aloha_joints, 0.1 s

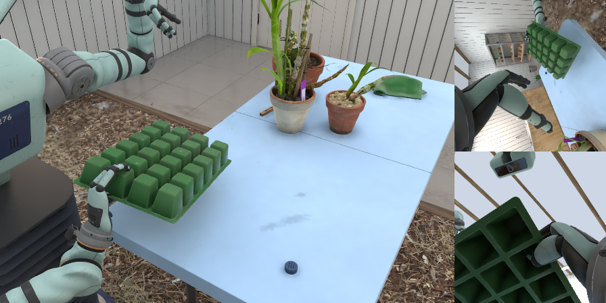R joints 56 29 -57 102 -132 -56 -139, 430 93 187, 0 97 25, 7 -25 97, 0, tips 12 39 99, 16 49 103, 4 49 102. L joints -4 69 105 123 -117 141 75, 263 467 334, 63 34 -70, -47 88 -1, 81, tips 13 10 103, 18 -89 104, 3 -90 105. Torso joints 104. Camera 955 -357 683, -45 70 -56, 84 54 0
[-0.064, 1.203, 1.829, 2.142, -2.046, 2.469, 1.302, 1.00, 0.013, 0.010, 0.103, 0.018, -0.089, 0.104, 0.003, -0.090, 0.105, 0.981, 0.500, -0.999, 1.775, -2.309, -0.977, -2.428, 0.00, 0.012, 0.039, 0.099, 0.016, 0.049, 0.103, 0.004, 0.049, 0.102, 0.104]

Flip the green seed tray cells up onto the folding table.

[-0.064, 1.203, 1.829, 2.141, -2.046, 2.469, 1.301, 1.00, 0.013, 0.010, 0.103, 0.018, -0.089, 0.104, 0.003, -0.089, 0.105, 1.060, 0.481, -1.010, 1.688, -2.262, -1.015, -2.244, 0.00, 0.015, 0.047, 0.096, 0.017, 0.030, 0.093, 0.004, 0.041, 0.098, 0.104]
